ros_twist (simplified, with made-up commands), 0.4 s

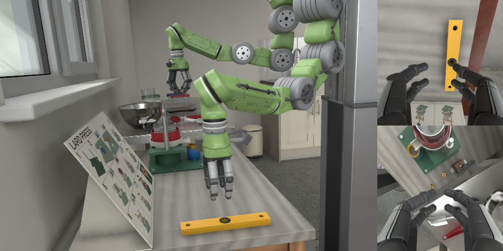R 551 -200 285, 0 0 -100, 91 -41 0, 15, tips 18 -15 146, 18 16 146, -18 16 147, -18 -16 147. L 423 452 87, 0 -2 -100, -14 99 -2, 48, tips 18 32 147, 18 -32 146, -18 -32 147, -18 32 146. Base. Camera 445 1137 399, 6 -98 -21, -100 -4 -7

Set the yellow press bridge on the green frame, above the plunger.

right_twist: {linear: {x: 0.000, y: 0.001, z: 0.000}, angular: {x: 0.00, y: 0.00, z: 0.00}}
right_gripper: {position: 0.015}
right_thumb: {thumb_x: 0.000, thumb_y: 0.000, thumb_z: 0.000}
right_index: {index_x: 0.000, index_y: 0.000, index_z: 0.000}
right_middle: {middle_x: 0.000, middle_y: 0.000, middle_z: 0.000}
right_ring: {ring_x: 0.000, ring_y: 0.000, ring_z: 0.000}
left_twist: {linear: {x: -0.035, y: 0.071, z: -0.068}, angular: {x: 0.00, y: 0.00, z: 0.00}}
left_gripper: {position: 0.048}
left_thumb: {thumb_x: 0.000, thumb_y: 0.000, thumb_z: 0.000}
left_index: {index_x: 0.000, index_y: 0.000, index_z: 0.000}
left_middle: {middle_x: 0.000, middle_y: 0.000, middle_z: 0.000}
left_ring: {ring_x: 0.000, ring_y: 0.000, ring_z: 0.000}
cmd_vel: {linear: {x: 0.000, y: 0.000}, angular: {z: 0.000}}
